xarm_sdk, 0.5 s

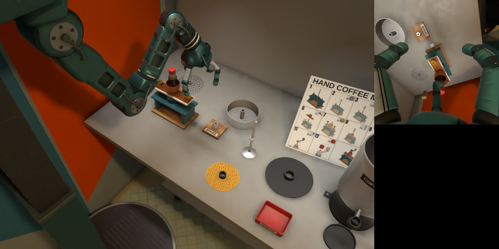R 468 -71 1057, 0 -1 -100, -64 77 0, 108, tips 0 -66 153, 53 30 153, -53 30 153. Base. Camera -157 -611 1774, 48 45 -75, 67 -74 -2
arm.set_servo_cartesian([468.1, -71.1, 1056.9, -179.8, -0.3, -140.2])
arm.set_gripper_position(623)
arm.move_thumb(0.0, -65.7, 152.9)
arm.move_index(52.7, 30.4, 152.8)
arm.move_middle(-52.7, 30.4, 152.8)
base.move(0.0, 0.0, 0.0)

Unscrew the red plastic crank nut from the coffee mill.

arm.set_servo_cartesian([496.8, 41.5, 1030.9, -179.8, -0.2, -136.1])
arm.set_gripper_position(406)
arm.move_thumb(0.0, -49.9, 152.9)
arm.move_index(33.7, 19.2, 152.8)
arm.move_middle(-33.7, 19.2, 152.9)
